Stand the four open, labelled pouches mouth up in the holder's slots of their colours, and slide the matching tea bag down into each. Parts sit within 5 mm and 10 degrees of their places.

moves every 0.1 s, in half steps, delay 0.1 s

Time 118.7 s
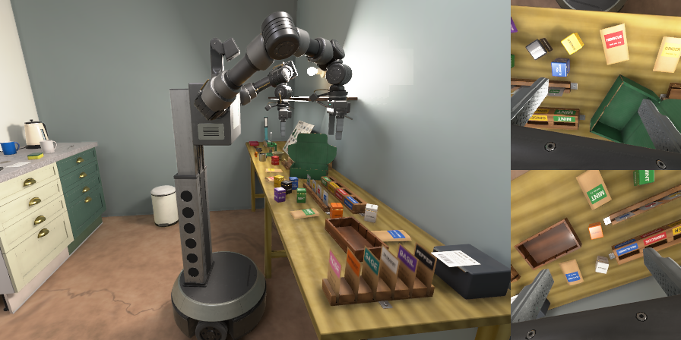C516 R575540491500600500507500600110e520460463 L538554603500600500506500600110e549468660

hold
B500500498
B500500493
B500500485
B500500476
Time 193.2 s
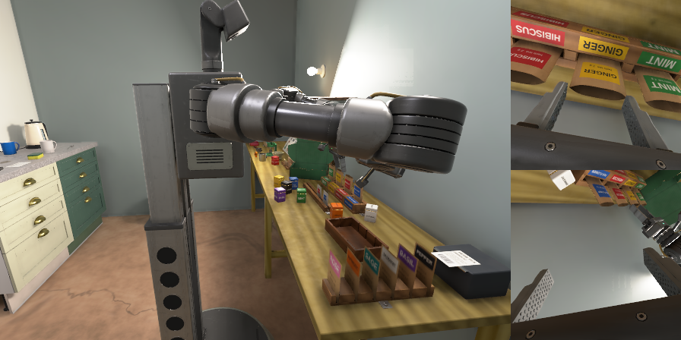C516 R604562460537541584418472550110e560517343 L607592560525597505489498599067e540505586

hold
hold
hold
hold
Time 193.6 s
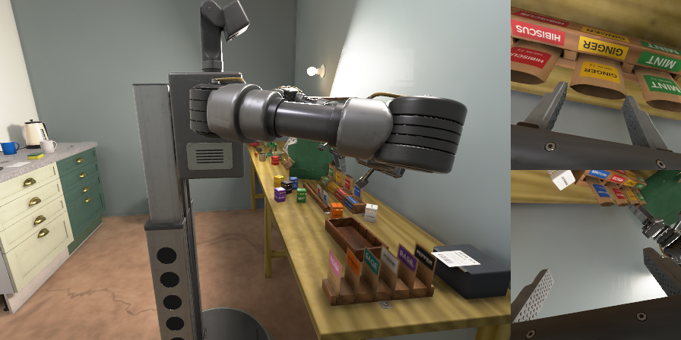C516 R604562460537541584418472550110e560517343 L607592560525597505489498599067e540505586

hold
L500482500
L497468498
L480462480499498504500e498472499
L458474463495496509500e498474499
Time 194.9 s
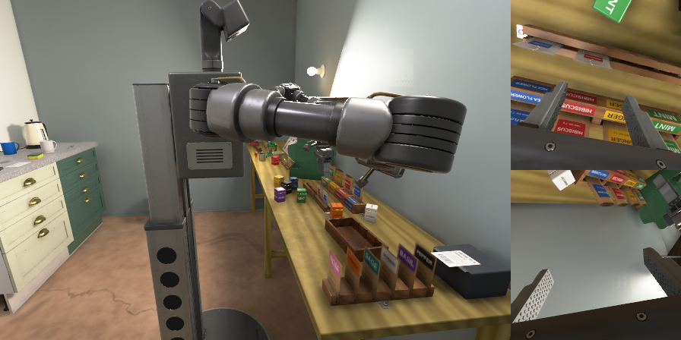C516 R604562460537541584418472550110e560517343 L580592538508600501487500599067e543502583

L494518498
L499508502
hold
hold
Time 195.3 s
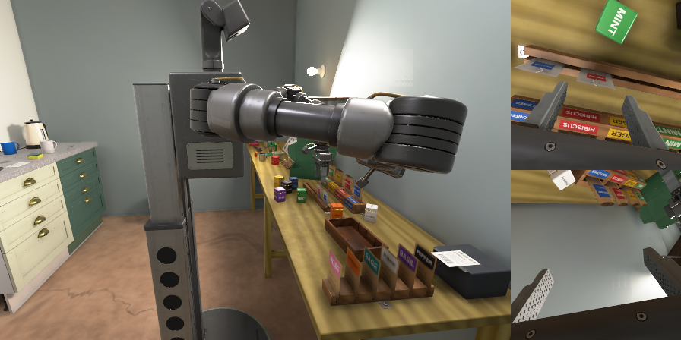C516 R604562460537541584418471550110e560517343 L575596534500600501489499599067e545504581

hold
hold
hold
L502500501
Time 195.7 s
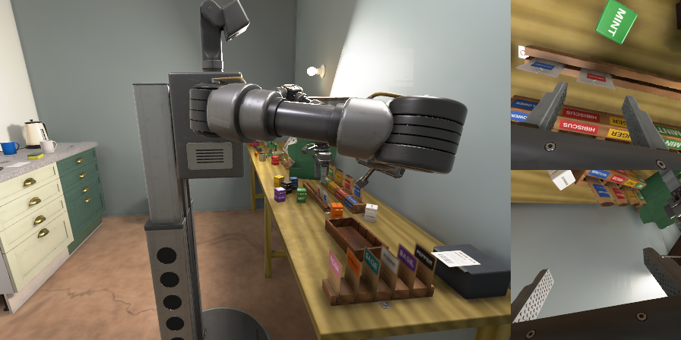C516 R604562459537541584418471550110e560517343 L575596534500600501489499599067e545504581

hold
hold
hold
L500512500499500502500
L498524499
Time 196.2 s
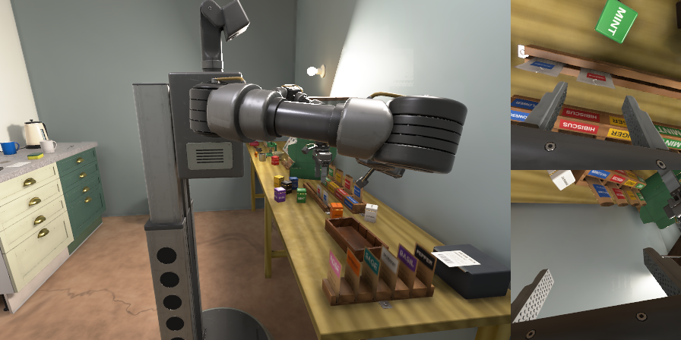C516 R604562459537541584418472550110e560517343 L575596534500600500489500599067e545504581

L498538499
L498544499500500500497
L500538500
L500524500
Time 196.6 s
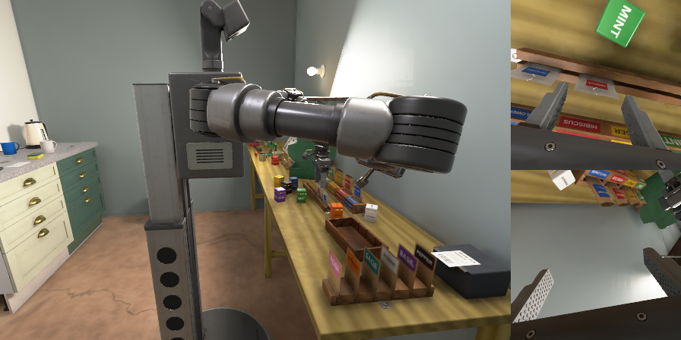C516 R604562460537541584418472550110e560517343 L575604534499600500489500599064e546508580

L500512500500502500497
hold
L500500500500500500497
hold
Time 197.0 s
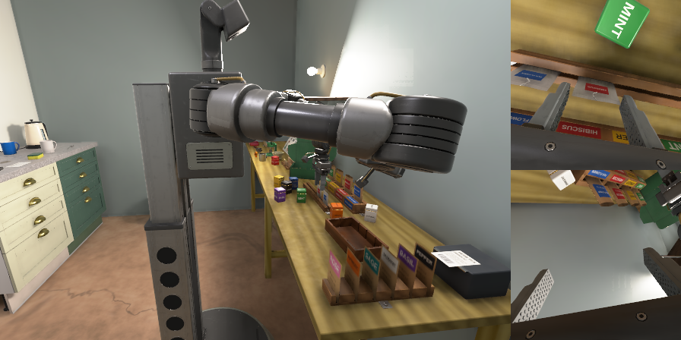C516 R604562460537541584418472550110e560517343 L575606534499600500490500599058e546511580

L500498500500500500497
hold
L500500500500500500497
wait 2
L500482500500500500496
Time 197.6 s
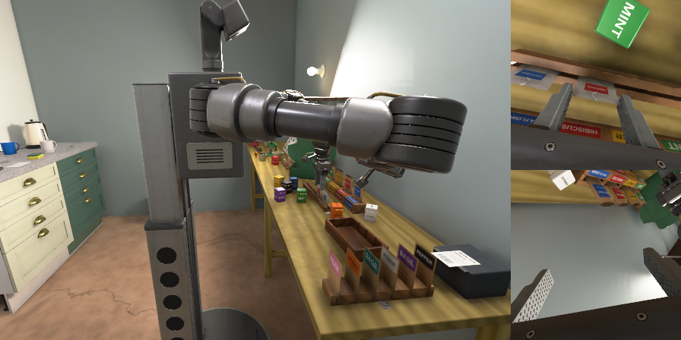C516 R604562460537541584418472550110e560517343 L575606534499600500490500599055e546511580

L500462500500500500509
L504436498497496500500e494458505
L513422500496492502500e492446507
L544414498495486504500e502442491
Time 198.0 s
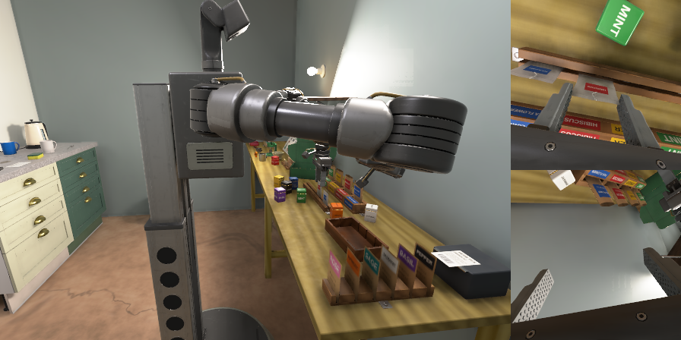C516 R604562460537541584418472550110e560517343 L575600534500600499489501599055e545506581

L574420499495486504500e514436468
L595428497e526440447
L603434501503498500500e531446433
L603438501507504498500
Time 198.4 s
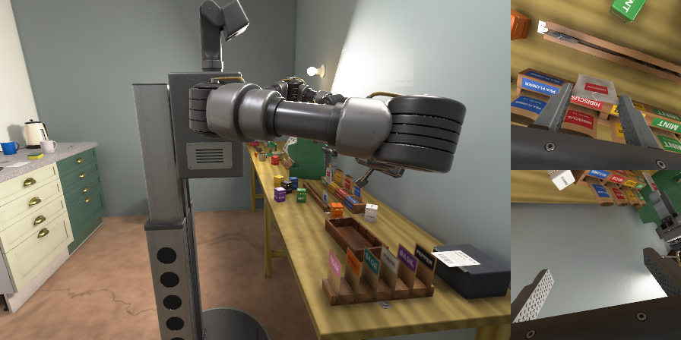C516 R604562460537541584418472550110e560517343 L587584534498600496481504598055e547494576

L594448502508510496500
L572474502508512496500
L549500502508512496500
L525512504
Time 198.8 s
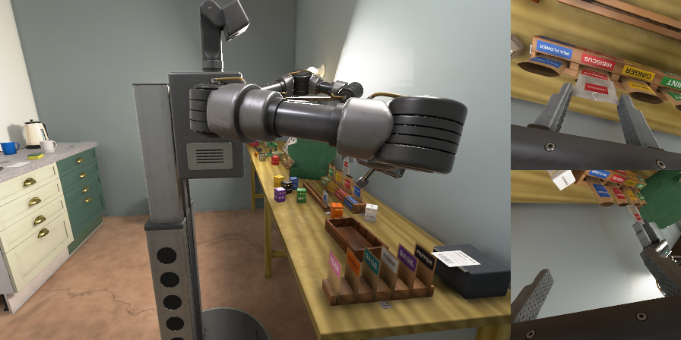C516 R604562459537541584418472550110e560517343 L606574535499600500486500599055e554488561

L510508503
hold
L497502500
hold
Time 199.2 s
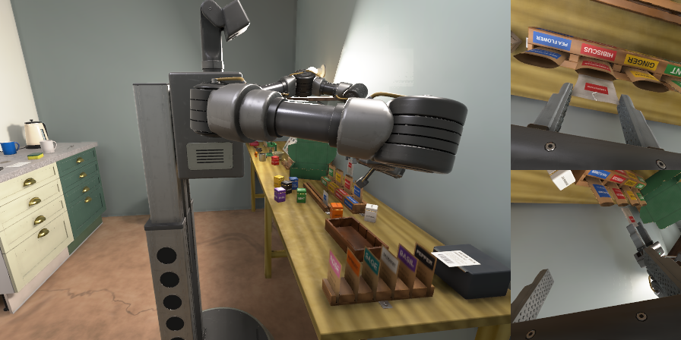C516 R604562460537541584418472550110e560517343 L609576535500600503489497599055e556489558

hold
hold
L500512500
L500524500
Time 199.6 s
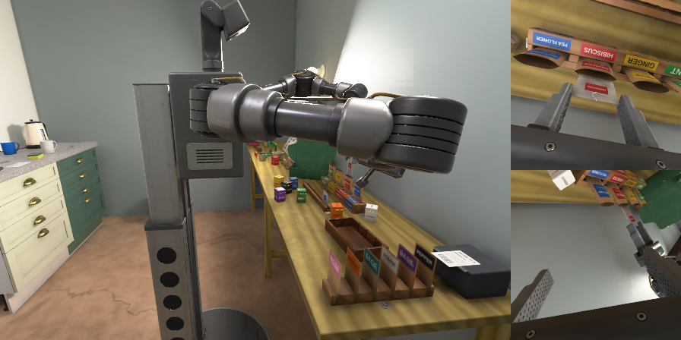C516 R604562460537541584418471550110e560517343 L609576535500600502489497599055e556489558

L500540500
L500548500
L500554500
L500552500500502500500
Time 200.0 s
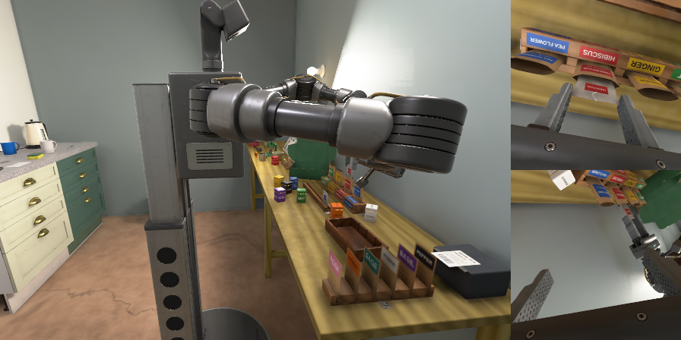C516 R604562459537541584418471550110e560517343 L609584535499600503489497599055e557494558

L500544500
L499532502500500500512
L500518500
hold
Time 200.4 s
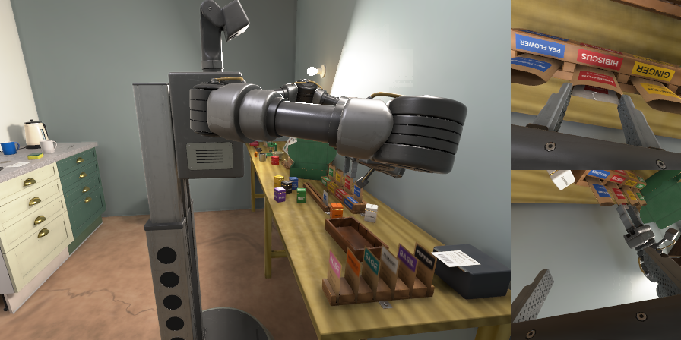C516 R604562459537541584418472550110e560517343 L609592535499600502489497599064e558500557

hold
hold
hold
hold
